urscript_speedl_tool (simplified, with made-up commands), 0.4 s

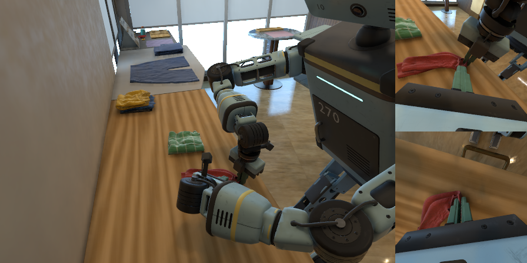R 132 617 624, -8 99 11, 64 14 -75, 4. L 64 556 564, 45 50 74, 85 0 -53, 0. Base. Camera 1445, -2 55 84, 100 4 0

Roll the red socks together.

right: speedl(in_tool([-0.001, -0.024, -0.030, -0.55, -0.01, -0.06]), a=5)
right: rq_move(250)
left: speedl(in_tool([0.000, 0.000, 0.000, 0.00, 0.00, 0.00]), a=5)
left: rq_move(248)
set_base([0.000, 0.000, 0.000])
